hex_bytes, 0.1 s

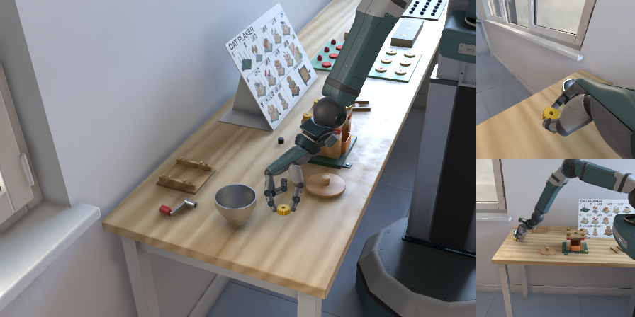R 67 768 976, 0 85 -52, -100 2 3, 13, tips 16 28 124, 15 67 125, 7 44 63. Base. Camera 849, -3 54 84, 100 5 0

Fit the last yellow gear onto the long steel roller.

7C07CA7587B38D58C0FFF8058147F98067E77F9800800800800800800
